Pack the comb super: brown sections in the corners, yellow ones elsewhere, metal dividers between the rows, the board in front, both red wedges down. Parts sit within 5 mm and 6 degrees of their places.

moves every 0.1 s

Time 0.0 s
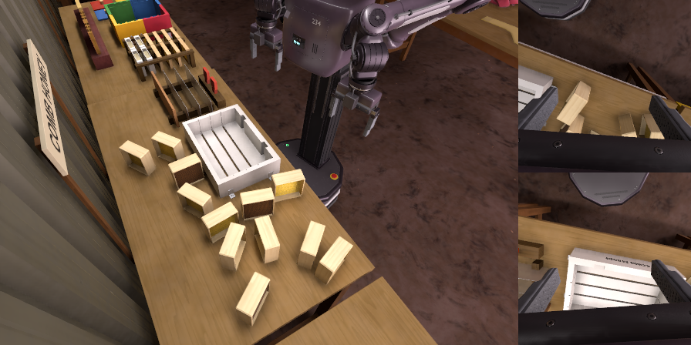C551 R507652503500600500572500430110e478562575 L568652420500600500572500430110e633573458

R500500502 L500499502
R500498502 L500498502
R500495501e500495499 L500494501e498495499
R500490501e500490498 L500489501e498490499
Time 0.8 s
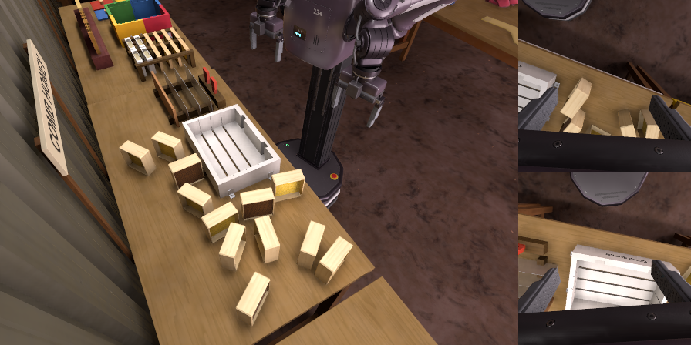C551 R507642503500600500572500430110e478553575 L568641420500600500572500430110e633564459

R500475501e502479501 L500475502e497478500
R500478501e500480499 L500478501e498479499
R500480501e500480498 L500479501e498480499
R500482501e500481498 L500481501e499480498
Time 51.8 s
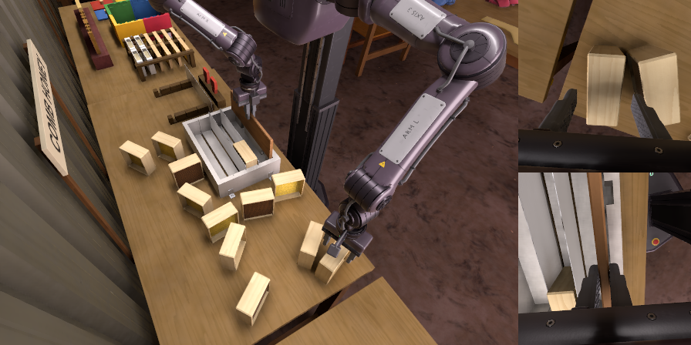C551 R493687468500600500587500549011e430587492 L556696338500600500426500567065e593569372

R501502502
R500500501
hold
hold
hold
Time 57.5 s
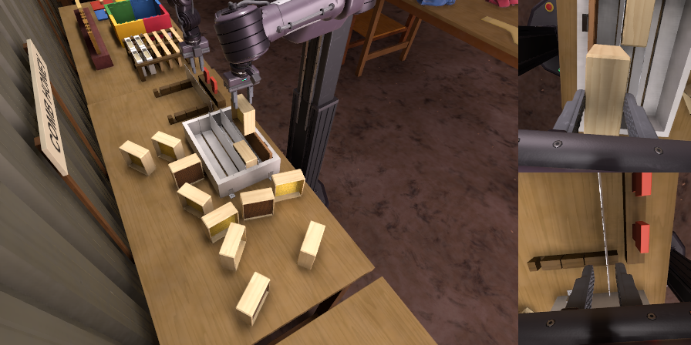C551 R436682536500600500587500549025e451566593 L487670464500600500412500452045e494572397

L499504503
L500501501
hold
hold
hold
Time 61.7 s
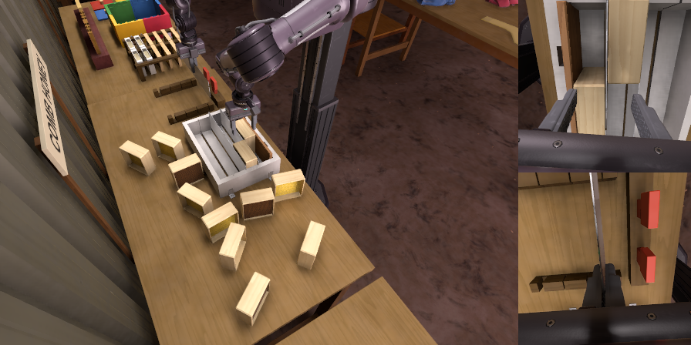C551 R431687543500600500587500549001e451564593 L488689448500600499408500461065e502577388

R515479455 L504499448500509500500e536491464
R516491451 L505499448500509500500e545501464
R517498449 L505499448500510500500e547502469
R517501449 L506499448500510500500e544497475
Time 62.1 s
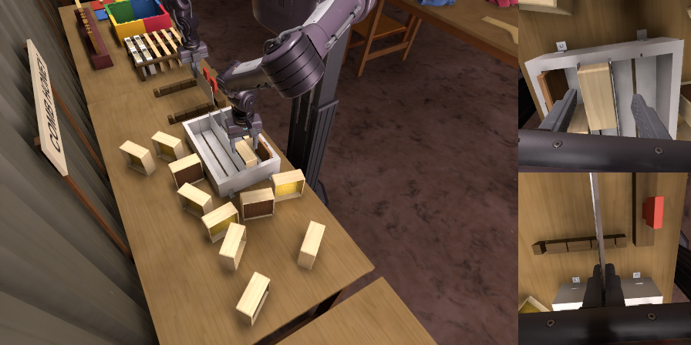C551 R437681522500600500587500548001e440570584 L490688425500600500403500474065e520575373

R517501449e463520454 L506499448500510500500e542496481
R517501450 L506499448500509500500e539496485
R517502450 L506499449499509500500e533495489
R518502449 L505499449499510500500e533498491
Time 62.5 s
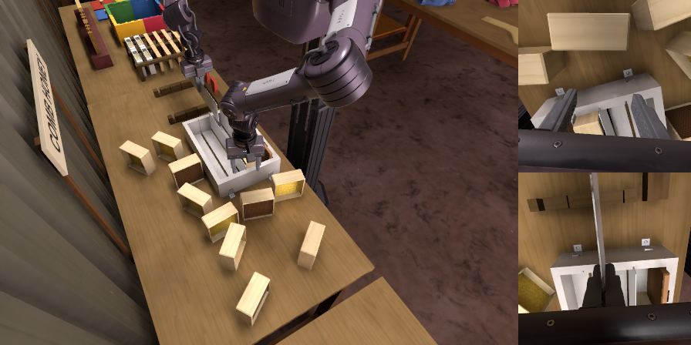C551 R443682502500600500587500549001e426579563 L491688404500600500401500487065e538573365

R517501449 L504499448500510500500
R517501449 L505499448500510500500
R517502450 L505499449500509501500e521497497
R517501450 L505499449500509500500e517499498
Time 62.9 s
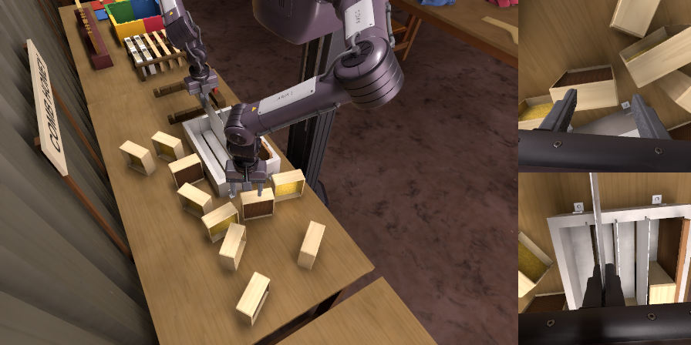C551 R451684476500600500587500548001e420587537 L493688378500600500400500503065e550571363

R516501451 L506499449499510500500
R515501453 L505498449499510500500
R513502462 L505498450500509500500
R509504471 L504498450500509500500
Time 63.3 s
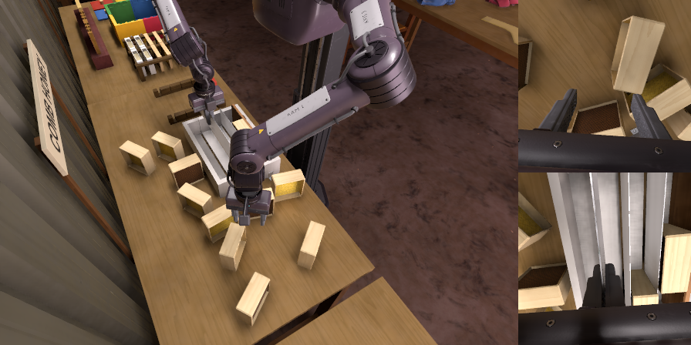C551 R458685455500600500587500549001e423592516 L495688355500600500402500518065e553570363

R506512483 L504498451499510500500
R503518492e507506487 L503497451499510500500
R501519498 L503497450499509500500e482508503
R500515500 L504498451499509500500
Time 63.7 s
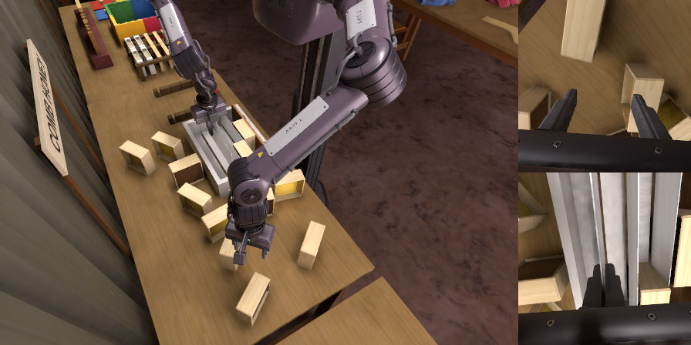C551 R459692449500600500587500548001e426595509 L497687332500600500405500532065e548572363

R500508502 L505500457500509500500
L504500463500507500500e471519508
R501499502 L503507471499505500500
L503515479499504500500
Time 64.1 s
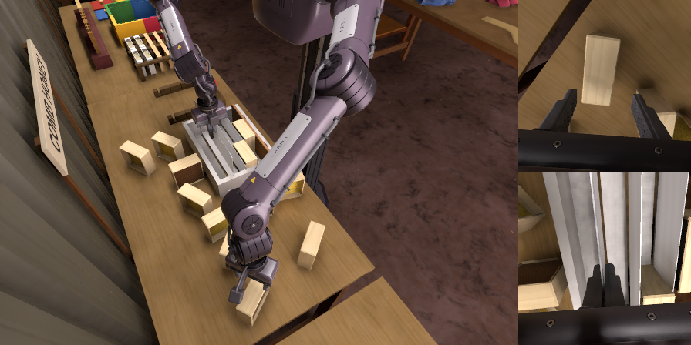C551 R459694449500600500587500549001e426596510 L498689314500600501409500542065e537579367

L502516489
L501513498499501500500
R500499501 L501507501
hold
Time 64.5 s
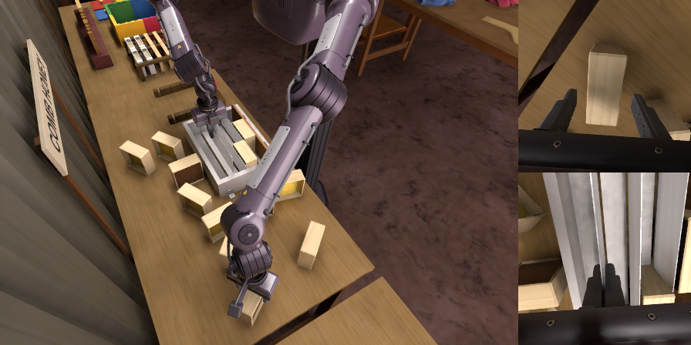C551 R459694449500600500587500549001e426596510 L498696311500600500411500545065e529588372

hold
hold
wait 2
R500499502
R500499503
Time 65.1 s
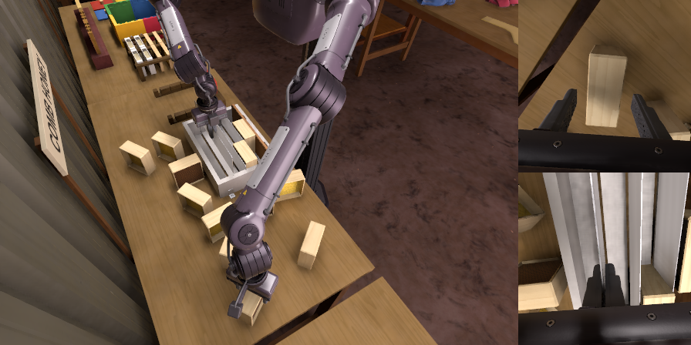C551 R459694449500600500587500549001e426596510 L498696310500600500411500545065e529588372

R500499503
hold
hold
R500505502
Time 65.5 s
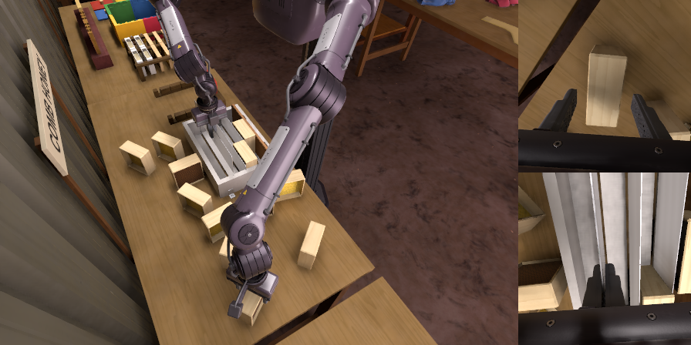C551 R459694450500600500587500549001e426596510 L498696311500600500411500545065e529588372

R500509503
R501507503
R500503502
R499501501
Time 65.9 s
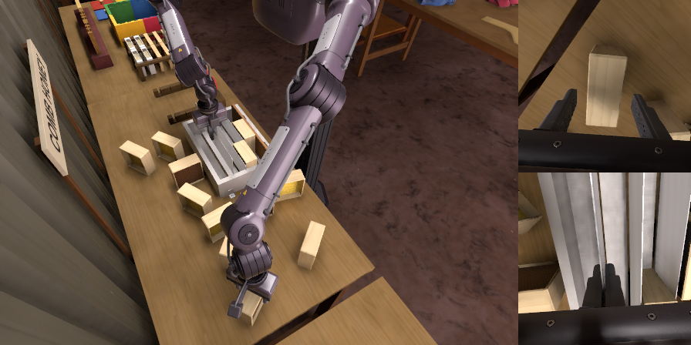C551 R459697450500600500587500549001e427597510 L498696310500600500410500545065e529588372

R499501501
R498501500500500501500
hold
R500500501
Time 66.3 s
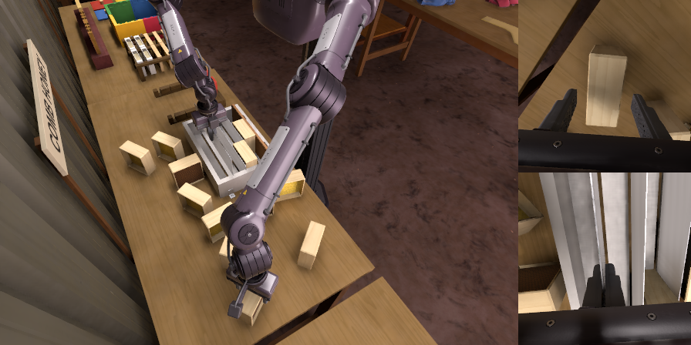C551 R459698450500600500587500549001e427597510 L498696311500600500411500545065e529588372

R500501501
R500502502
R500503502
hold
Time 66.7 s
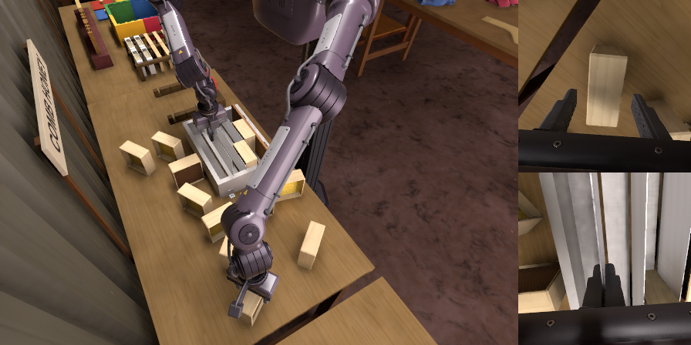C551 R459699450499600501587500549001e427598509 L498696310500600500410500545065e529588372

hold
hold
hold
R500506502
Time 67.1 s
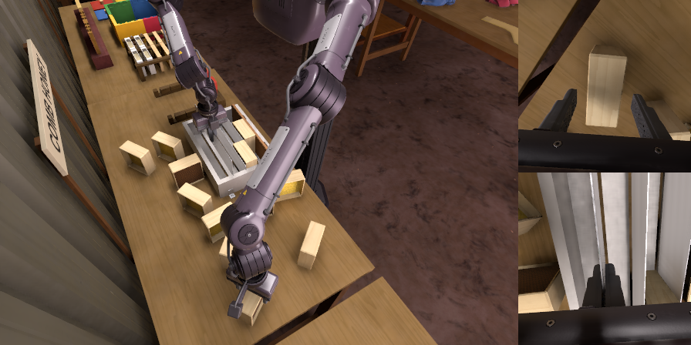C551 R459699450500600500587500549001e427598510 L498696310500600500411500545065e529588372

R500513502
R500519502
R500522502 L501499504
R500520501 L502504505
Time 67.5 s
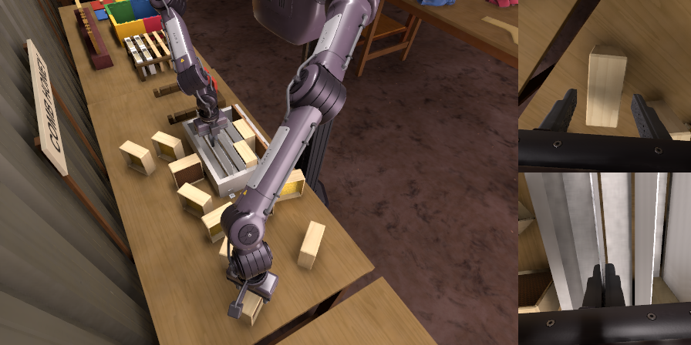C551 R459707450500600500587500549001e430602509 L498696310500600500410500545065e529588372

R500516501 L503510506500501500500
R500512501 L502513505
R500509501500500500513 L501512503499500500460
L501506503499500500460
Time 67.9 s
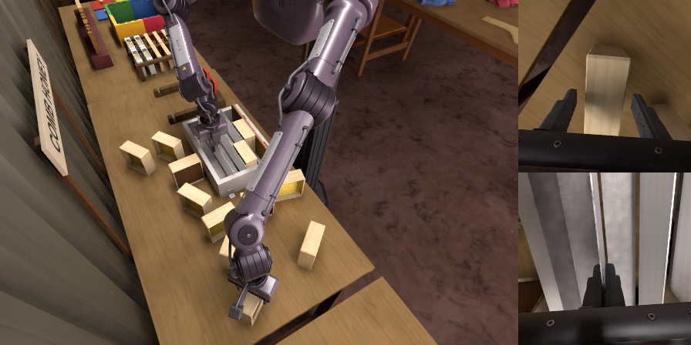C551 R459713450500600500587500549001e432605508 L499702311500600500411500545065e526596377

L501500504500500501460
R500500502 L501497503
L502497503500500500460
L502497503499500500460
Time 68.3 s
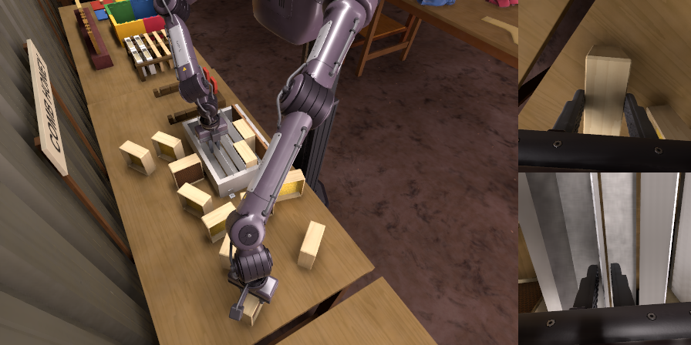C551 R459714450500600500587500549014e432605508 L499703311500600500411500545045e526597377

R500498501 L501496504499500500490
R500490501 L502489504500500500490
R500479501e493489501 L502479503500499500490
R501467502e489484502 L502466503
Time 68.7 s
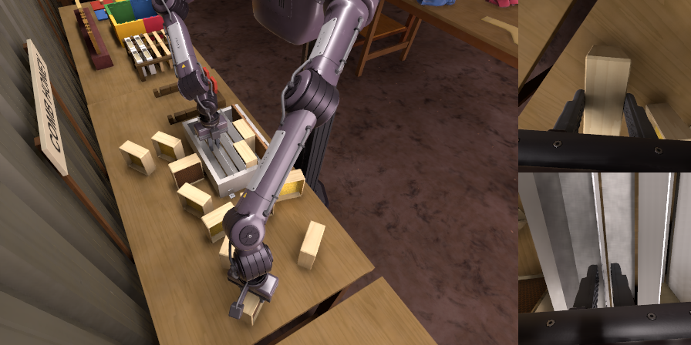C551 R459709450500600500587500549014e430602508 L498699311500600499411500545045e528591374

R501458502e488481503 L502456505
R498459501500499500500 L501450508
R494466502500497500540 L500449512501499500500
R485476503500494500540 L496454521501496500500
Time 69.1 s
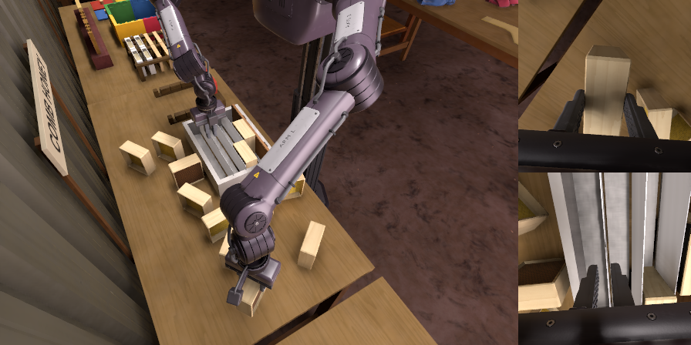C551 R458692450500600500586501550014e425595511 L498678313499600499410500544045e543573364

R474485502500490500540 L492461531501493499500e519474496
R462492502500485500540e492484507 L489472540500491499500
R454496503500481500538 L488483546500489500500
R450498503500479500500 L487493549501488500500
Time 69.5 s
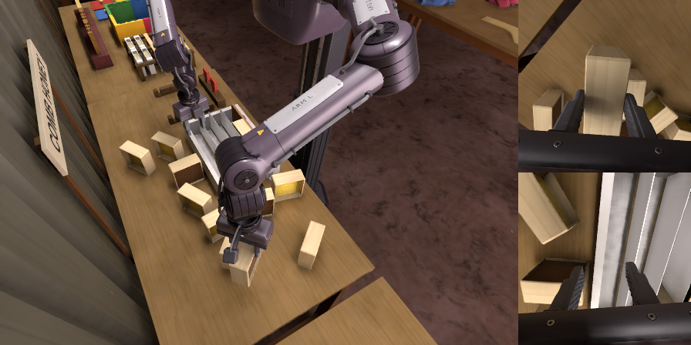C551 R445688450500600500576501565049e421588515 L495666326500600499406500534045e553563363

R450499503500479500500 L488500550501488500500
R453498502500480500500 L487502550500488500500
R460499503500483500500 L486502550500488500500
R468507502500487500500 L487501551501487500500
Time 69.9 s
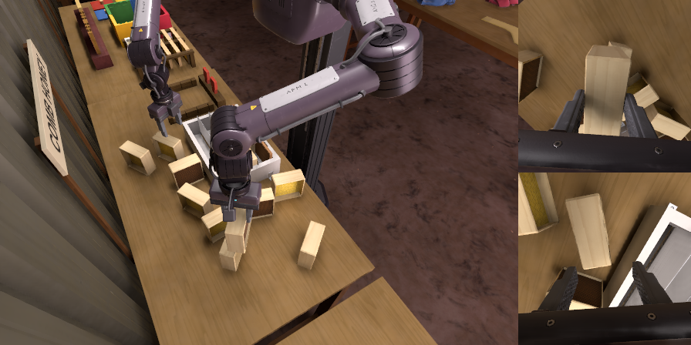C551 R423688451500600500553500585065e420583517 L489666347500600499401500516045e554565363

R476514502500490501500 L487501551501487500500
R487517502499494501500 L487502550500488500500
R496515501499497500500 L487501550500488500500
R500509502 L487501550500488500500
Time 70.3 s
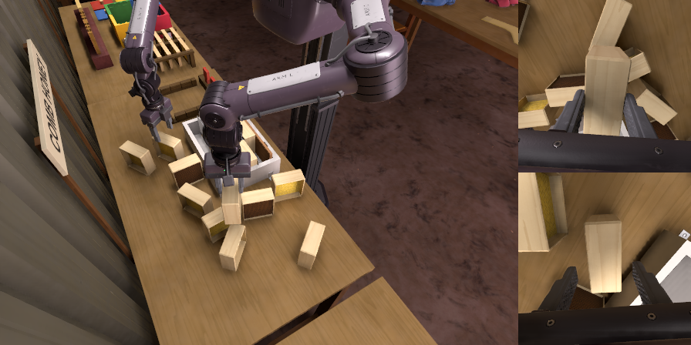C551 R414694451500600500541500591065e421585514 L483667369500600499400500496045e549568363

L486501550500488500500e473504504
L487502550501487500500
L487501550501487500500
L487502549500488500500
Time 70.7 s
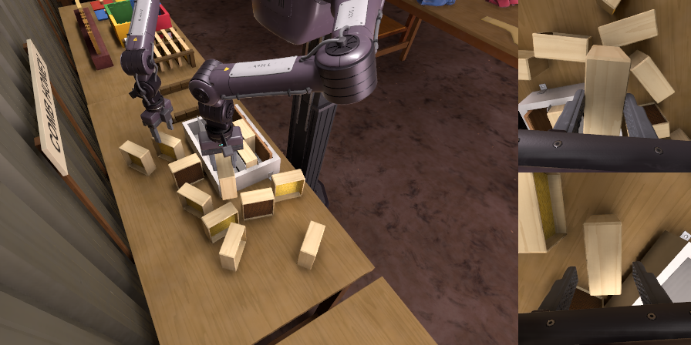C551 R414695452500600500541500591065e421586514 L476668394500600500403500475045e537571365

L487502548500488500500
L488501548500488500500e466507514
L489501545500489500500e464498516
L491501536500491501500e470497515
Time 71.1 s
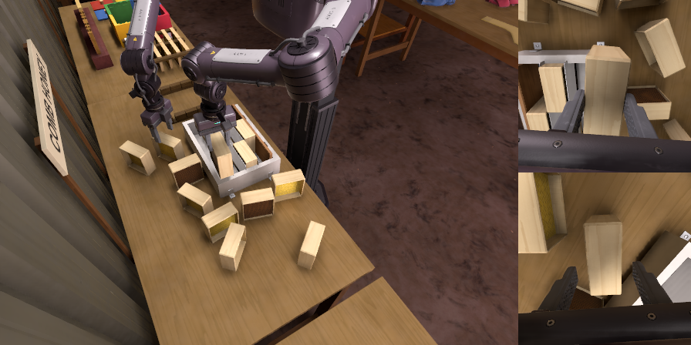C551 R414695451500600500541500591065e421585514 L471669412500600500408500460045e522573371

L493501526500493501500
R501499500 L496504516501496500500
L499506509501498500500
L501504504500499500500
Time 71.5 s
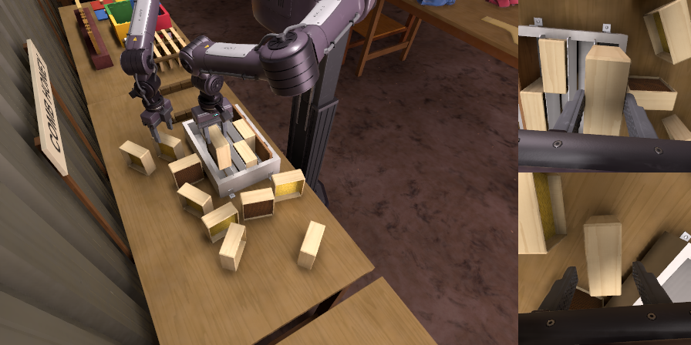C551 R414696452500600499541500591065e421586514 L468671423500600500412500452045e516575375

hold
hold
hold
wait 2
R502499500
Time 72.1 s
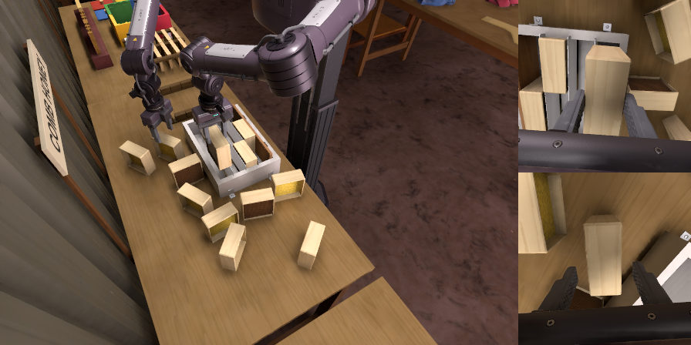C551 R414696452500600500541500591065e421586514 L468672423500600500412500452045e516575375

hold
hold
hold
L500506500
L500513499
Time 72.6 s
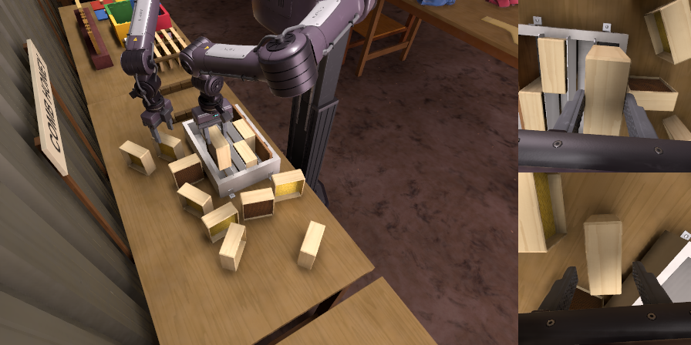C551 R414695451500600500541500591065e421586514 L467673423500600500413500452045e516576376

R501499500 L501517500
L502519500
L501520500
L501522500
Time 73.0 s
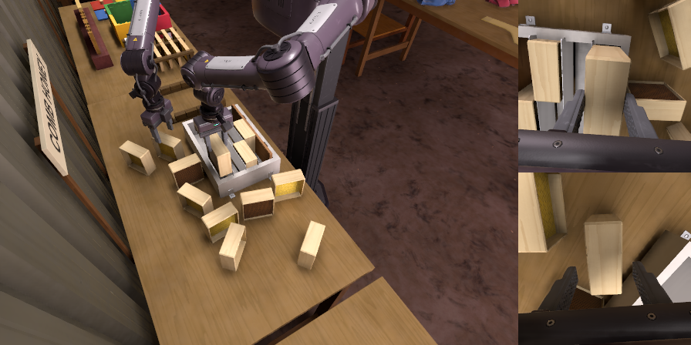C551 R414695451500600500541500591065e421586514 L467681422500600500412500452045e515580377

L501526501
R501500501500501500500 L502531501
R500506501500503500500 L502529500e495513508
R499513501500504500500 L501523500
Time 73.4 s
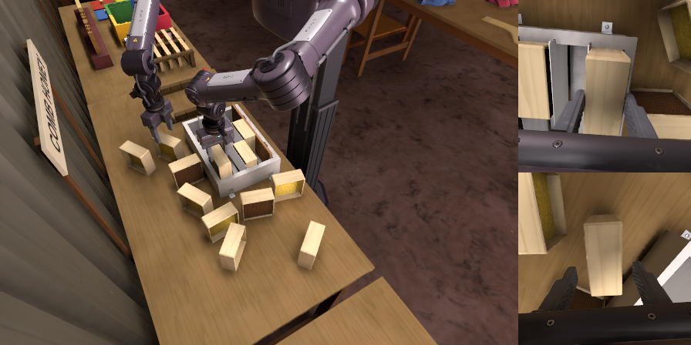C551 R414697451500600500543500590065e421586514 L467694423500600500412500452045e514586380

R500515501 L501517501
R501513501500501501460e504505490 L501512501500500500512
R501508501500500501460e503502492 L501506500
R501502500500500500460
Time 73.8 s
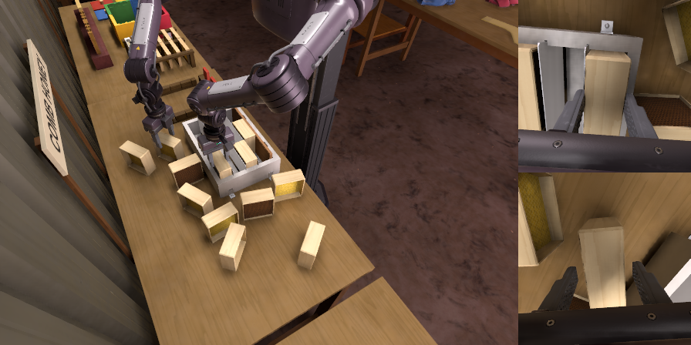C551 R414702452500600500545500589065e423589512 L467700423500600500412500452045e513589382

hold
R502499501500500500460
R501499501500500500460
R501497501500500500490 L501497501
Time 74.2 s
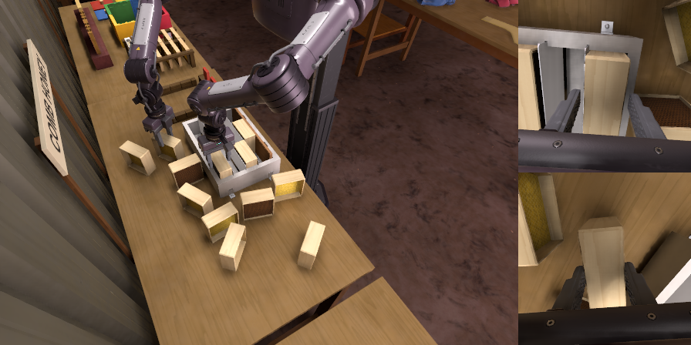C551 R414703451500600500545500589045e423589511 L467700423500600500412500452057e514589382

R501490501500500500490 L501490501
R501481501500500500490 L500481499500499500508
R501469500 L498475494500497500500
R502459501 L495476487500494500500
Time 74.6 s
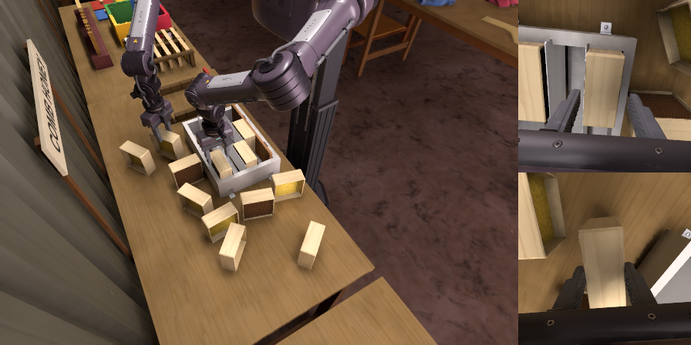C551 R414697452500600500545500589045e421585514 L467694422500600500413500451057e515586379

R503453502500501500500 L489483478500489500500
R507452504500502500500 L485492470500485500500
R515455509501505500500 L480496462500481500500
R524461515501508500500e496483516 L478497457500479500500e497496501
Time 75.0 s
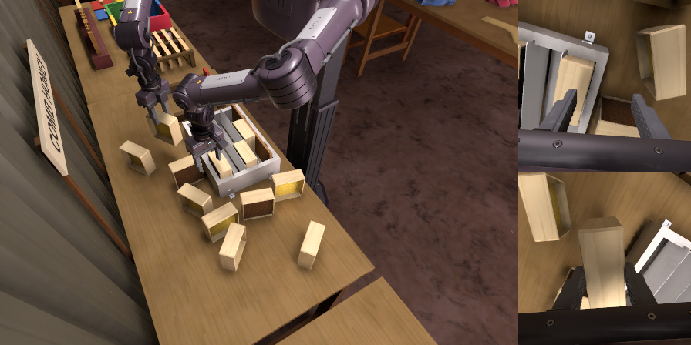C551 R417674454499600500549501587045e417576522 L459688408500600500427500432065e517584377

R533473521500511500500e497489520 L480497459500480501500
R539485524500513499500e498491518 L482499465499483501500
R542495527500514499500e499493514 L486507473499486500500
R543501527501515500500 L489514480500489500500
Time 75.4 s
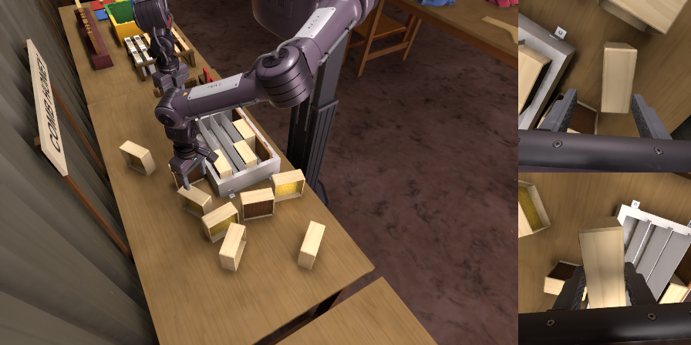C551 R433666464500600499564501577045e416571531 L451689393500600500448500415065e514584379

R543504527501515500500 L495517488500494500500
R542504527500515499500e502503506 L499515495
R541504526500514499500e500498503 L501509499
R539503524500513500500e500502500
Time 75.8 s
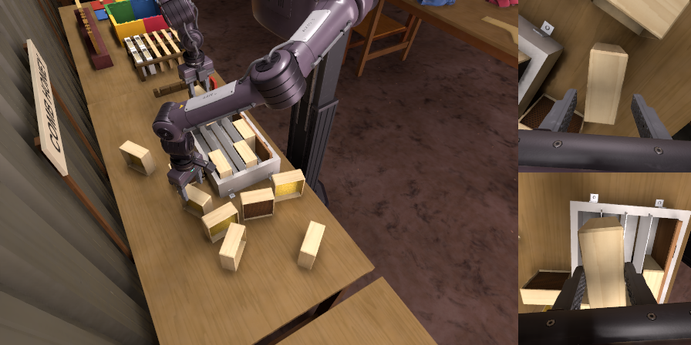C551 R449668474500600500578500562045e417572534 L449695389501600500452500412065e512587382

R532502519500511500500
R523502514500508500500
R515506510500505500500
R509508505500503500500
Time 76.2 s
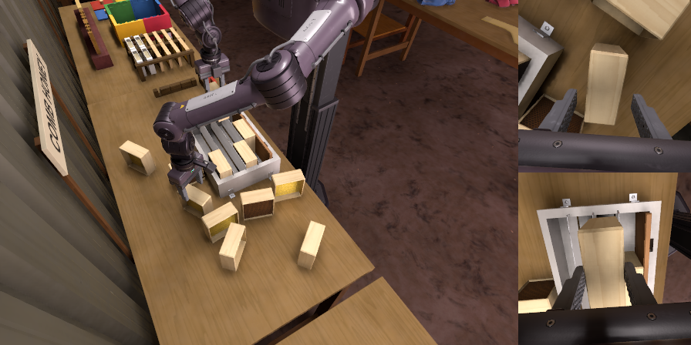C551 R462670482499600499587501549045e417575534 L449696389500600500452500412065e512587382

R504505502
hold
hold
hold
hold
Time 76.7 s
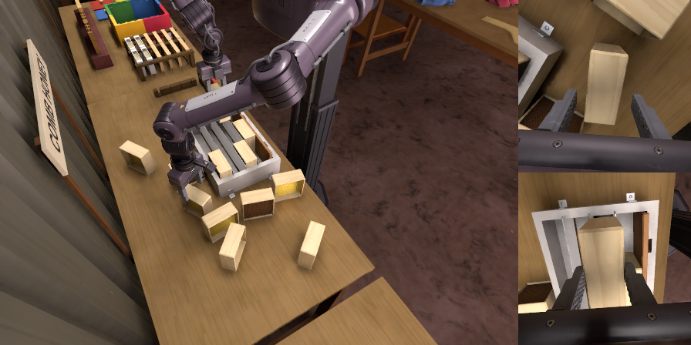C551 R462671482500600500587500548045e417576534 L449696389500600500452500412065e512587382

R501506500
R501513499
R501517500
R501519500500500500500
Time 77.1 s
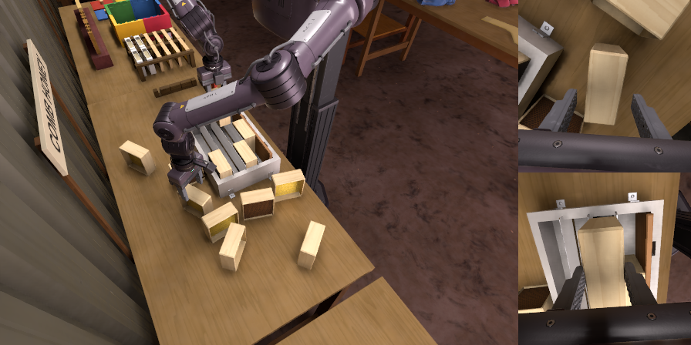C551 R462678482500600500587500548045e418579534 L449696389500600500452500412065e512587382

R502520500
R501521500
R501526501e503510496
R501531501 L501501501
